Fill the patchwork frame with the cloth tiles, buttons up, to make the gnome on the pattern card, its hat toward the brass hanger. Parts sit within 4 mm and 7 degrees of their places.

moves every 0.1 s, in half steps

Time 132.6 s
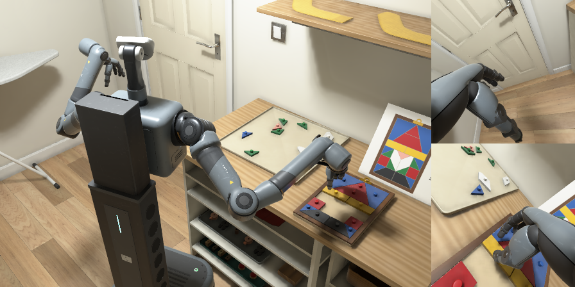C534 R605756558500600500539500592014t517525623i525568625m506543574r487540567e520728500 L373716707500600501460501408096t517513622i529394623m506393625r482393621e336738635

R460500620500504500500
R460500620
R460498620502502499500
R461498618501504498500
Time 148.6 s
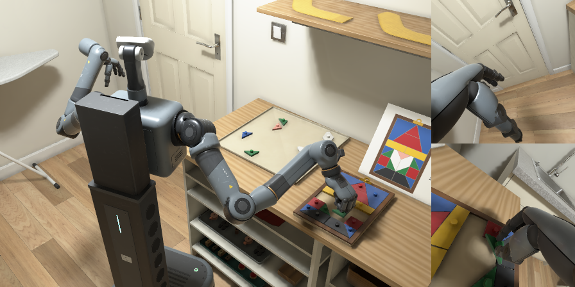C534 R608757523500600500556500417001t517534623i525559625m506543570r487540563e517736504 L373716707501600501460501408096t517513622i529394623m506393625r482393621e336738635

R500516492500504500500
hold
R500504500
hold
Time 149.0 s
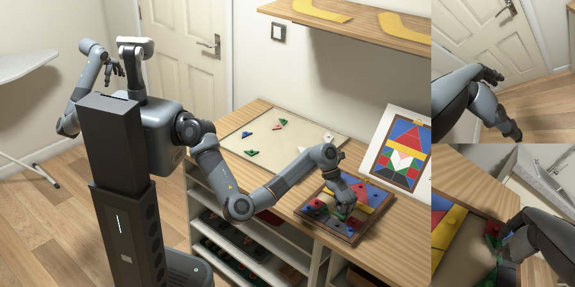C534 R608759523500600500556500417001t517534623i525559625m506543570r487540563e516737504 L373716707501600501460501408096t517513622i529394623m506393625r482393621e336738635

hold
hold
R499504502498496499500
R499508502498494499500
R499510502
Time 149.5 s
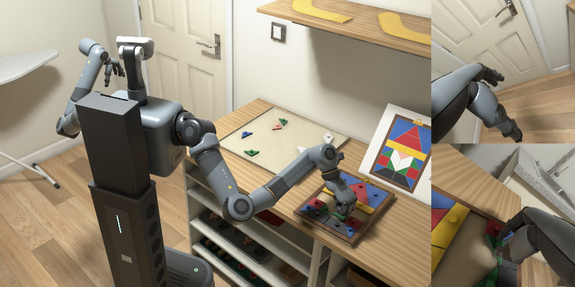C534 R608760523500600499557499418001t517534623i525559625m506543570r487540563e515737504 L373716707501600501460501408096t517513622i529394623m506393625r482393621e336738635

R500510500
R500510500
R500510500
R501508498
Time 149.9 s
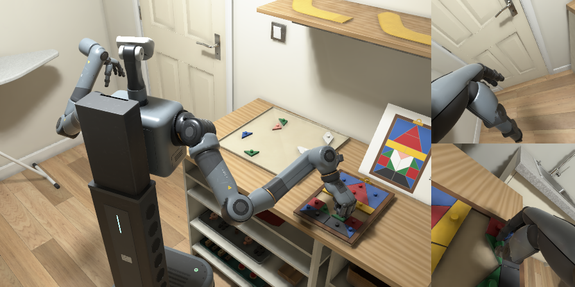C534 R608762523500600499558499418001t517534623i525559625m506543570r487540563e515738504 L373716707501600501460501408096t517513622i529394623m506393625r482393621e336738635

R502504494
R500504494
R500504494
hold
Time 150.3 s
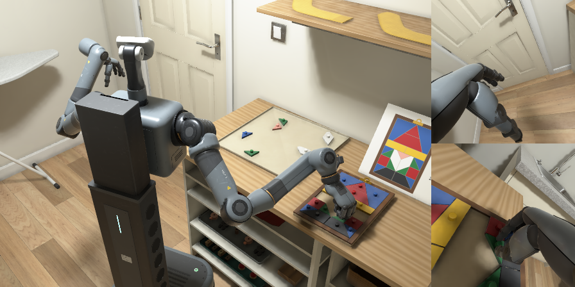C534 R608763522500600500558499419001t517534623i525558625m506543570r487540563e514738504 L373716707501600501460501408096t517513622i529394623m506393625r482393621e336738635

R501504498
hold
hold
R500502500t501502500i500497499r500501499
Rt500501500i500499500r500500499
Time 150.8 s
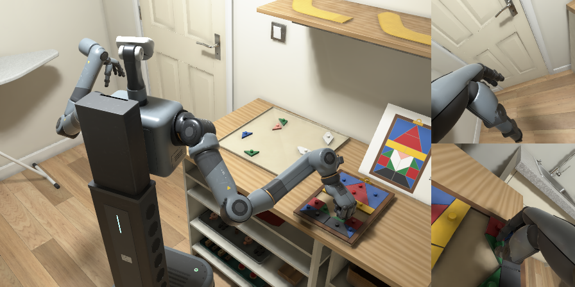C534 R608763522500600499558499418001t516533624i524558625m506543570r487541562e514738504 L373716707501600501460501408096t517513622i529394623m506393625r482393621e336738635

R500500500t500499500i500501500r500499500
R500498500t500499500i500502500r500499501
Rt500498500i500502500
R500496500t500497500i500503500
R500488500t500495500i500506500m500500501
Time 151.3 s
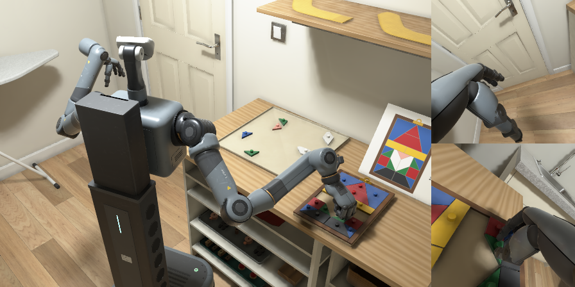C534 R608763522500600499558499418006t516530624i525561625m506543570r487540563e514738504 L373716707501600501460501408096t517513622i529394623m506393625r482393621e336738635

R500480500t501494500i501507500m500500503r500500502
R498472506499496502500m500500504r500500503e508488494
R495468517499490502500t500498500e508486494
R489474543500480500500e503494497
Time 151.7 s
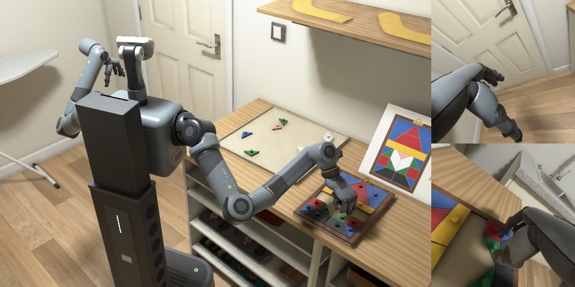C534 R607757525500600499562500422014t517525624i525567625m506543574r487540566e516736503 L373716707501600501460501408096t517513622i529394623m506393625r482393621e336738635

R484486570502468501500r500500501e498500499
R477496595502456501500m500501501e496502499
R471500610500446500500e498500499
R466500615500444500500e501498498
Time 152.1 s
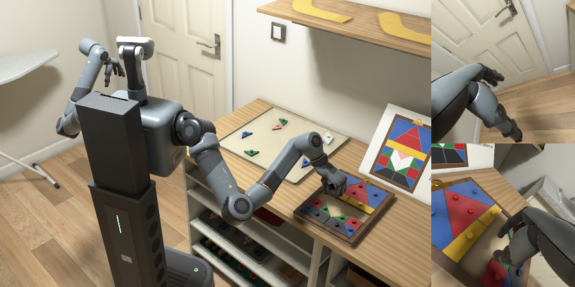C534 R602756546500600499585499448014t517525624i525568625m506544575r487540566e515736503 L373716707500600501460501408096t517513622i529394623m506393625r482393621e336738635

R463500616502444501500e506496502
R462500614502442501500e510496503
R458500613502442501500e513496505
R456500611502442501500e518496509
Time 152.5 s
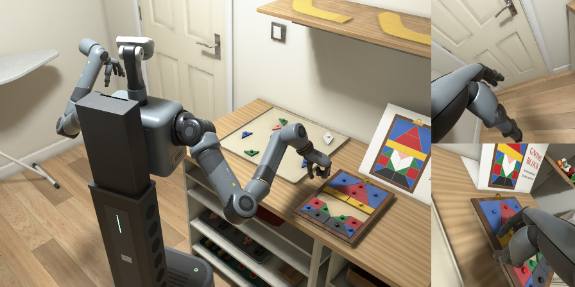C534 R593756571500600499599500488014t517525624i525568625m506544575r487540566e518735503 L373716707501600501460501408096t517513622i529394623m506393625r482393621e336738635

R455498610502444501500e524494512
R451500609502444501500e527492515
R449500609502442501500
R445500606502442501500
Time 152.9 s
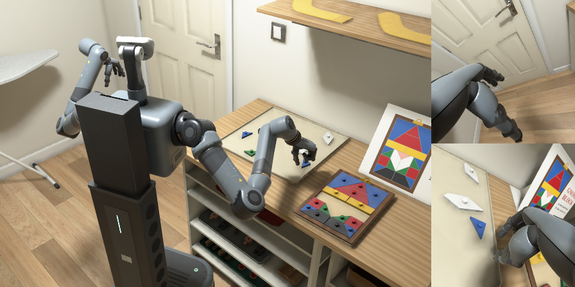C534 R582756595500600499595500531014t517525624i525568625m506544575r487540566e523733507 L373716707501600501460501408096t517513622i529394623m506393625r482393621e336738635

R444498603502442501500
R442498603502442501500
R440500602501444502500
R436500601501444502500e547484543
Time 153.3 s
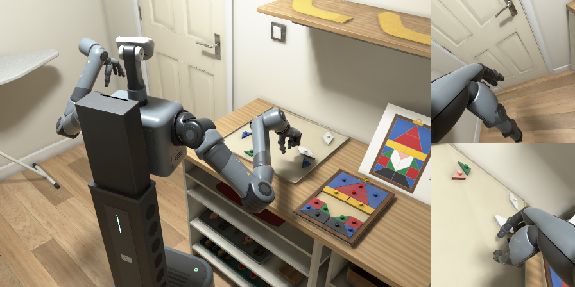C534 R571756614500600499577501563014t517525624i525568625m506544575r487540566e532731514 L373716707501600501460501408096t517513622i529394623m506393625r482393621e336738635

R434498601502442501500
R433498598502442501500
R431500596502444501500
R428500595502444501500
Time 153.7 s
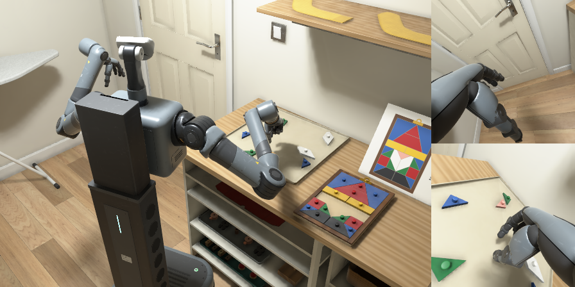C534 R554756638500600499539501592014t517525624i525568625m506544575r487540566e542728526 L373716707500600501460501408096t517513622i529394623m506393625r482393621e336738635

R426498594502442501500
R422500593501442502500
R423506589501444502500
R430514579502452501500
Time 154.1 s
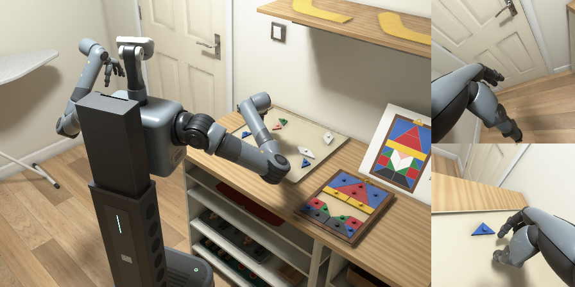C534 R537757658500600499498501600014t517525624i525568625m506544575r487540566e548727545 L373716707500600501460501408096t517513622i529394623m506393625r482393621e336738635

R442520563502460501500
R460520541502474501500
R480516522502488501500
R494508507502496501500
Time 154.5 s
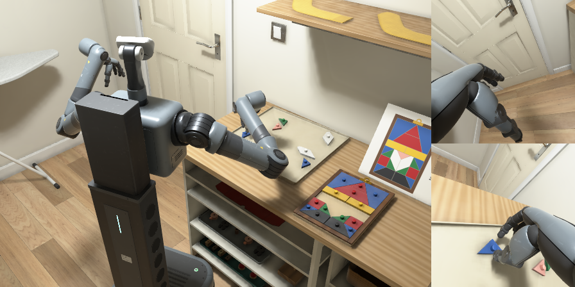C534 R529761666500600499481501598014t517525624i525568625m506544575r487540566e548730556 L373716707500600501460501408096t517513622i529394623m506393625r482393621e336738635

R499502502
hold
hold
R500512500t500503500i500497500
R500522500t500506500i499494500
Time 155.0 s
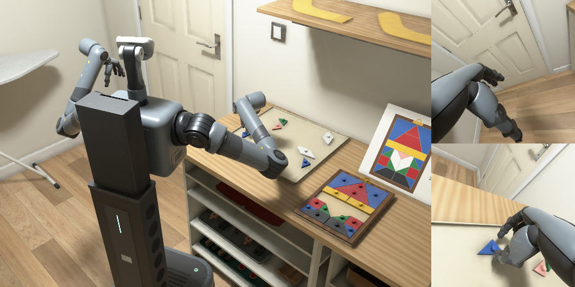C534 R529762666500600500481500598013t517526624i525567625m506544575r487540566e548730555 L373716707501600501460501408096t517513622i529394623m506393625r482393621e336738635

R501524498
R501518498t500505500i499494500
R500510500t500505500i499494500
Rt500505500i499494500
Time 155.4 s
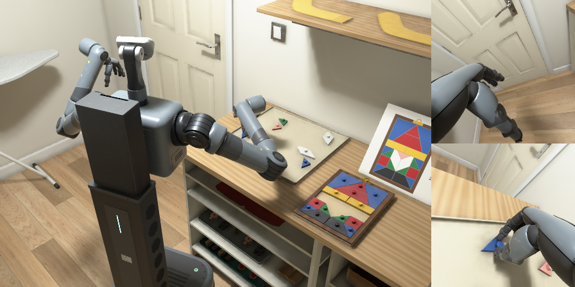C534 R529766666500600500481500598003t517532624i525560625m506544575r487540566e547732555 L373716707501600501460501408096t517513622i529394623m506393625r482393621e336738635

Rt500500499i499493500
Rt501503499i500497499
Rt501506499i500495498m500500498r500501499
R502498501t501507499m500500497r500500498
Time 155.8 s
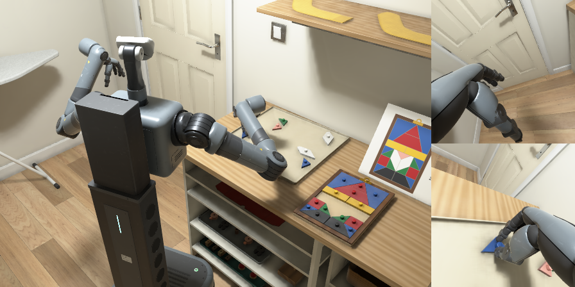C534 R529766666500600500481500598002t516532624i524557626m506544575r487540566e547732555 L373716707501600501460501408096t517513622i529394623m506393625r482393621e336738635

R502482501m500500497r500500497
R501464498i500495498m500500497r500500497
R503450495
R508446486500502500500
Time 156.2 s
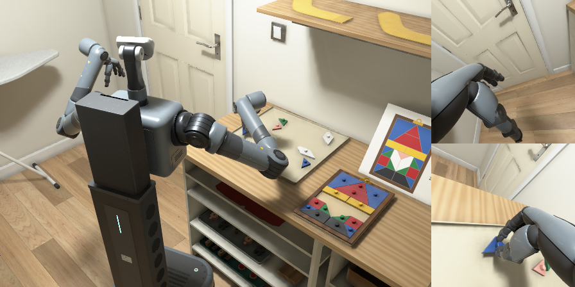C534 R530759665500600500481500598001t516533624i524557625m506544571r487540563e548729555 L373716707501600501460501408096t517513622i529394623m506393625r482393621e336738635

R522460464500506500500
R537482439499510502500
R550496418499514502500
R560500406500516500500e486480397
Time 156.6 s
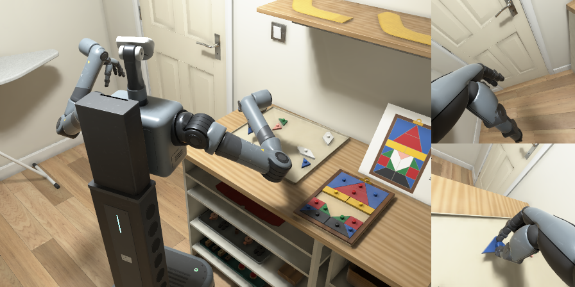C534 R537754653500600500488499599001t516533624i524557625m506544570r487540563e549724542 L373716707501600501460501408096t517513622i529394623m506393625r482393621e336738635

R561500400498516499500e473488398
R561500400498518499500
R563502401498518499500
R563502401498518501500
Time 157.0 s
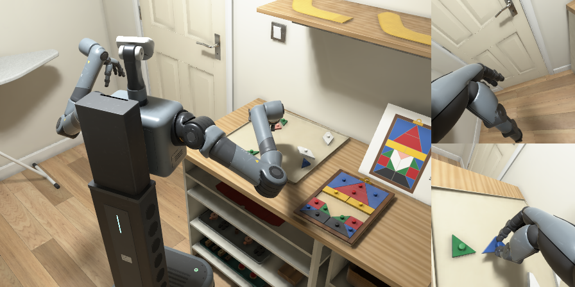C534 R551754632500600501502499600001t516533624i524557625m506544570r487540563e541723520 L373716707501600501460501408096t517513622i529394623m506393625r482393621e336738635

R563500401498518501500
R564502399498518499500
R564502399498516499500
R564502399500516500500
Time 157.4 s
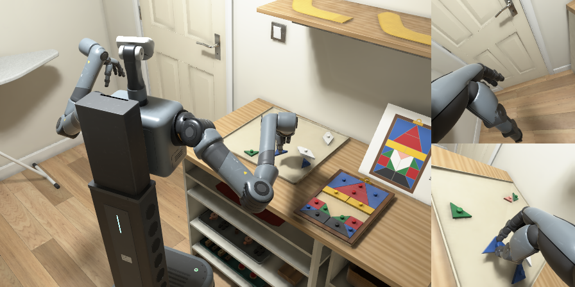C534 R563754612500600500513500599001t516533624i524557625m506544570r487540563e529725505 L373716707501600501460501408096t517513622i529394623m506393625r482393621e336738635

R566502399500518500500
R566502399498518499500
R565502401498518501500
R563502401498518501500
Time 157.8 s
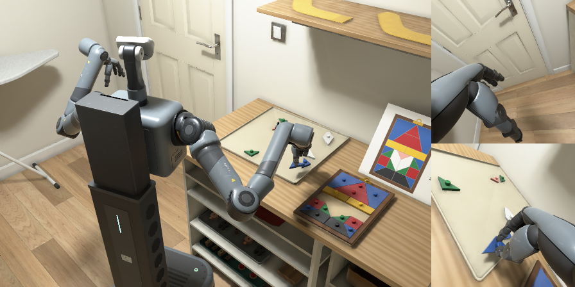C534 R577754590500600501526499597001t516533624i524557625m506544570r487540563e518726498 L373716707501600501460501408096t517513622i529394623m506393625r482393621e336738635

R563502401498518499500
R563502401500518500500
R560504404500516500500
R556506411498516499500
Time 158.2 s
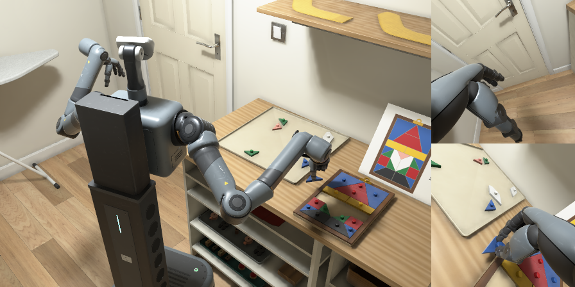C534 R591754569500600501539499592001t516533624i524557625m506544570r487540563e513726495 L373716707501600501460501408096t517513622i529394623m506393625r482393621e336738635

R543514433498512499500
R528522456498508499500
R514520477
R504516493
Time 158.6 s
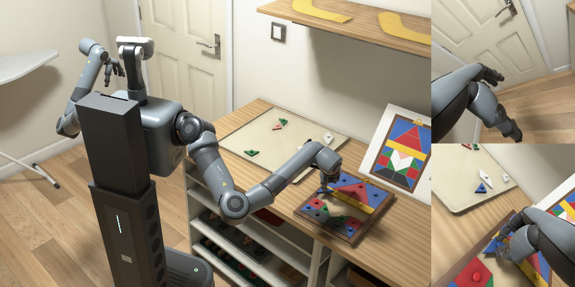C534 R599757555500600500546500589001t516533624i524557625m506544570r487540563e512727495 L373716707501600501460501408096t517513622i529394623m506393625r482393621e336738635

R500510500
hold
R500500500
hold
R500498500500502500500
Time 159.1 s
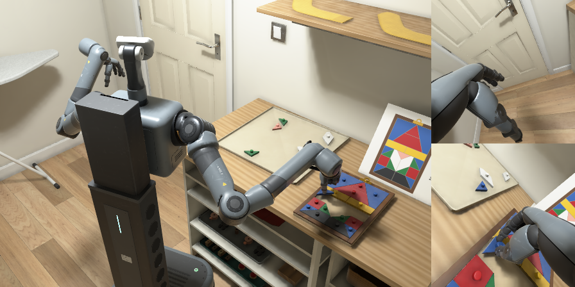C534 R599759555500600500546500589001t516533624i524557625m506544570r487540563e512727495 L373716707501600501460501408096t517513622i529394623m506393625r482393621e336738635

R498498499500508500500
R496500499500512500500
R496502499
R498506499
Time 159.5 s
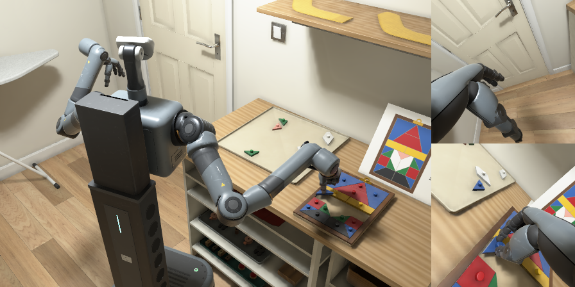C534 R599759555500600500551500586001t516533624i524557625m506544570r487540563e511728494 L373716707501600501460501408096t517513622i529394623m506393625r482393621e336738635

R500508500
R502510501t503506499m500500499r500501499
R500510500
R500508500
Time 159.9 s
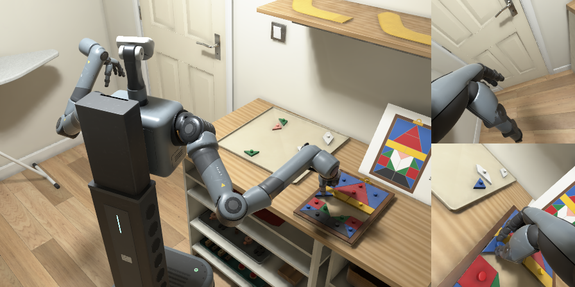C534 R599761555500600500551500586001t517533624i524558625m506544570r487541562e510728494 L373716707501600501460501408096t517513622i529394623m506393625r482393621e336738635

R499506502
R499506504
R499506504
R501504504
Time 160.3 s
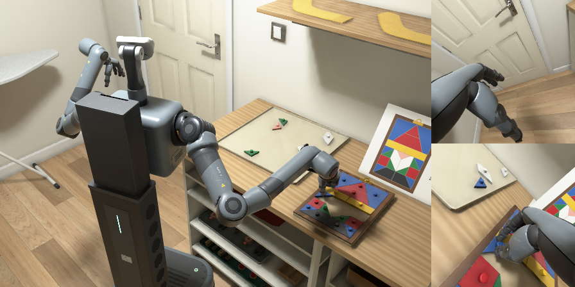C534 R599763555500600500551500586001t517534624i524558625m506544569r487541562e510729495 L373716707501600501460501408096t517513622i529394623m506393625r482393621e336738635

hold
R499502502
hold
hold
hold
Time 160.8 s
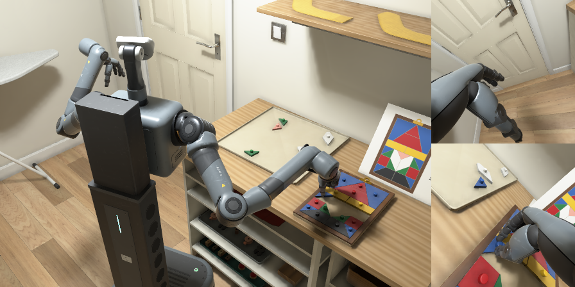C534 R599763556500600500551500586001t517534624i524558625m506544569r487541562e510729495 L373716707501600501460501408096t517513622i529394623m506393625r482393621e336738635

Rt501503499i500497499
Rt501500500i500500501
R500498500t500499500i500501500
Rt500498500i500501500
R500496500t500498500i500502499
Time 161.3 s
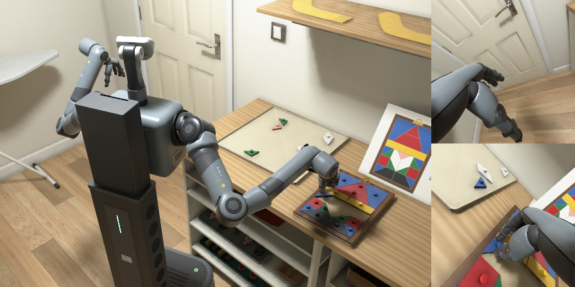C534 R599763556500600500551500586003t516532624i525559626m506544569r487541562e511729495 L373716707501600501460501408096t517513622i529394623m506393625r482393621e336738635

R500496500t500497500i500503500
R500490500t501493500i501508500m500500502r500499502
R500484500i501508500m500500504r500499503
R498474508500502500500r500499504
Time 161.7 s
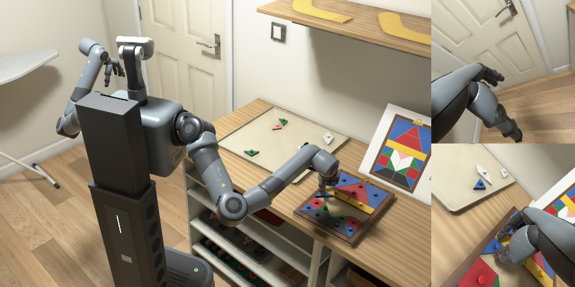C534 R599761556500600500551500586012t517526624i525566625m506544571r487540563e511728495 L373716707501600501460501408096t517513622i529394623m506393625r482393621e336738635

R497468520500506500500m500500503
R494476546500514500500r500500502
R488488577500522500500e518498509
R482496607500528500500
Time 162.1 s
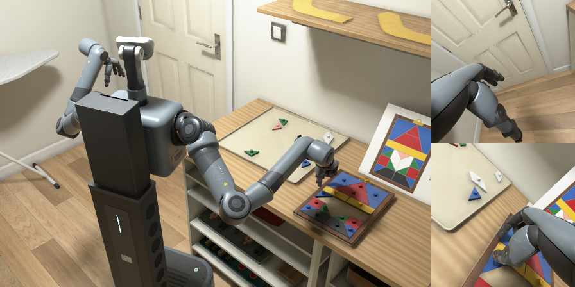C534 R598756563500600500557500582015t517525624i525568625m506544574r487540566e514727496 L373716707501600501460501408096t517513622i529394623m506393625r482393621e336738635

R480500623500534500500
R478502631500536500500
R479504629501536498500
R483512613501532498500i500499500
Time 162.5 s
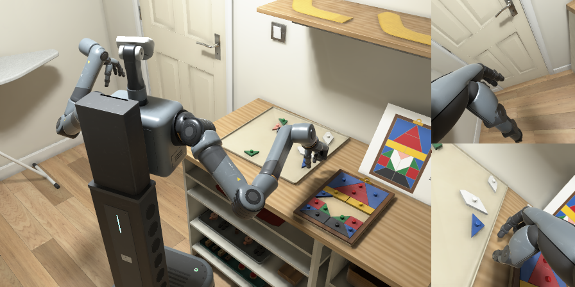C534 R593756593499600499578501563015t517524624i525568625m506544574r487540567e525730506 L373716707500600501460501408096t517513622i529394623m506393625r482393621e336738635

R486520592501524498500
R491520558502516499500
R495514528502508501500
R496508509
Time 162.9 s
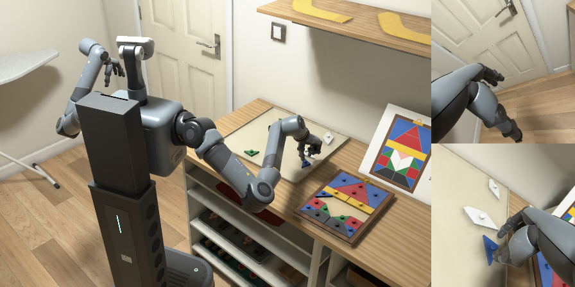C534 R591760607500600500585500552015t517524624i525567625m506544574r487540567e532732515 L373716707500600501460501408096t517513622i529394623m506393625r482393621e336738635

hold
Rm500500501
hold
R500502500t500504500i500496500
R500514500t500507500i500493500
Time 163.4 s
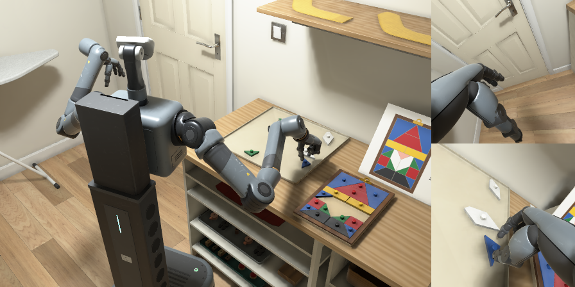C534 R590761608500600500586500552014t517525624i525567625m506544575r487540567e532732515 L373716707501600501460501408096t517513622i529394623m506393625r482393621e336738635

R502524501
R502522499t499506499i499493499
R500518500t499506499i499493499
Rt500505500
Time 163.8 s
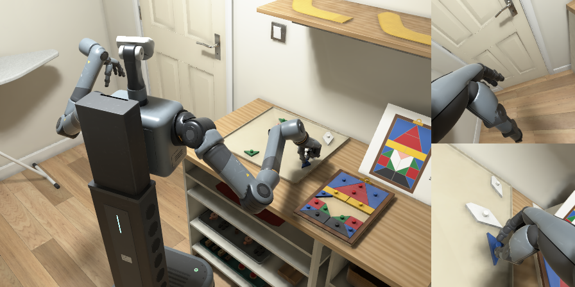C534 R590765608500600500586500552002t516533624i524558625m506544575r487540567e531733515 L373716707501600501460501408096t517513622i529394623m506393625r482393621e336738635

Rt501501500i500499500
Rt502502499i500497499m500500498r500500498
Rt501502499m500500497r500500497
hold
R500500500m500500497r500500498
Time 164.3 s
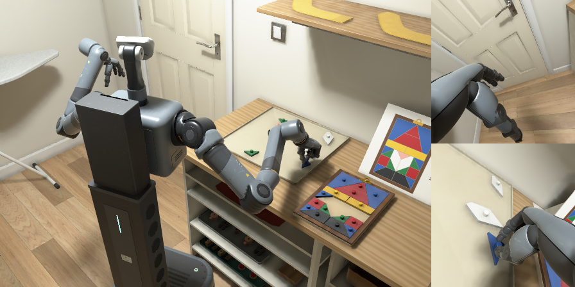C534 R590765608500600500586500552001t516533623i524558625m506544573r487540564e531734515 L373716707501600501460501408096t517513622i529394623m506393625r482393621e336738635

R500486500
R501468498
R502450492t501504499i500496499m500500499r500501499
R506444485
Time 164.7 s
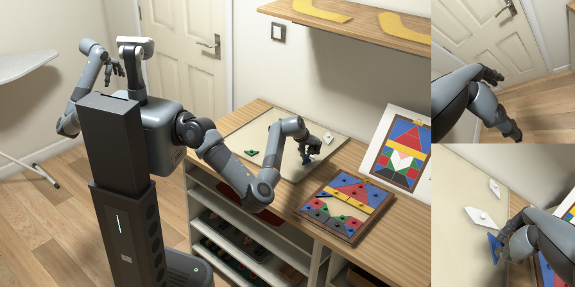C534 R591759607500600500586500552001t516533624i524557625m506544570r487541563e532732515 L373716707501600501460501408096t517513622i529394623m506393625r482393621e336738635

R518460463500496500500
R530482440500494500500
R540496418500492500500
R546500403500490500500
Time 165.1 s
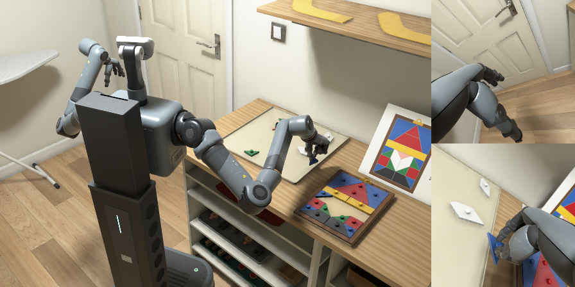C534 R597754595500600500583500555001t516533623i524557625m506544570r487541562e528731509 L373716707501600501460501408096t517513622i529394623m506393625r482393621e336738635

R550500397500490500500
R550500395500490500500
R550500395500490500500
R550502397498490499500e488482476
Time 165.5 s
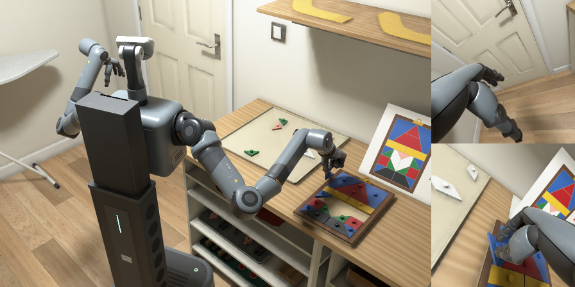C534 R607754572500600501579500562001t516533623i524557625m506544570r487541562e522729502 L373716707501600501460501408096t517513622i529394623m506393625r482393621e336738635

R550502397498490499500
R550500397500490500500
R550498397500490500500
R550500397498490499500
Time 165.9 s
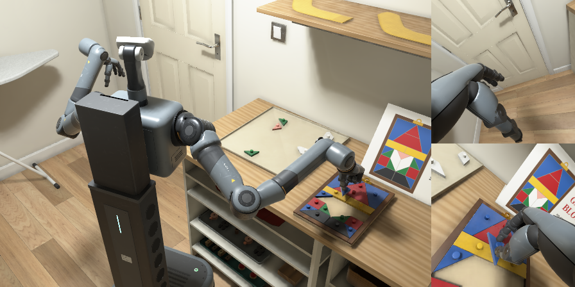C534 R617754552500600500574500567001t516533623i524557625m506544570r487541562e522725499 L373716707501600501460501408096t517513622i529394623m506393625r482393621e336738635

R549504401498492499500
R545506408500492500500
R533514428500492500500
R523520452
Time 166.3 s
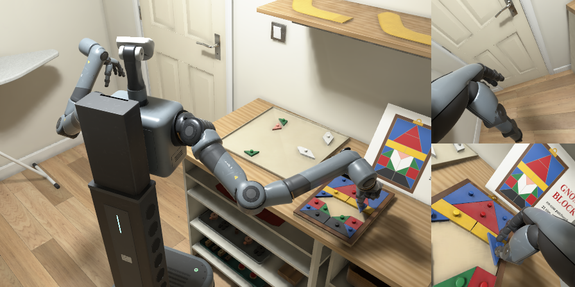C534 R627755531500600500570500572001t516533623i524557625m506544570r487541562e526722501 L373716707501600501460501408096t517513622i529394623m506393625r482393621e336738635

R512518476
R504514493
R500510500
hold
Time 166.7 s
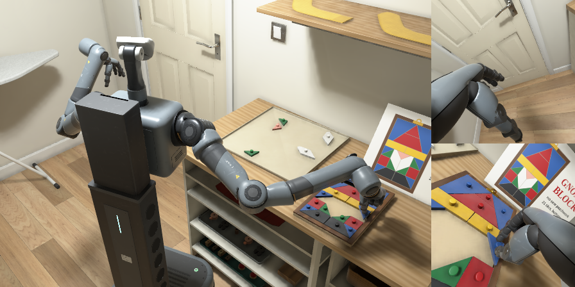C534 R629759527500600500569500573001t516533623i524557625m506544570r487541562e527722502 L373716707501600501460501408096t517513622i529394623m506393625r482393621e336738635

hold
R498500499500498500500
hold
hold
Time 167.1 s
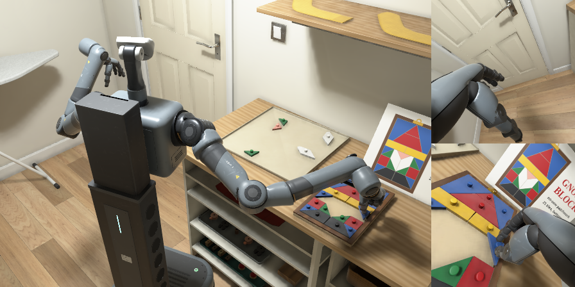C534 R629759527500600500568500573001t516533623i524557625m506544570r487541562e527722502 L373716707501600501460501408096t517513622i529394623m506393625r482393621e336738635

R500500500499500502500
R502502501496498507500
R505504503494494515500
R505504503494494523500
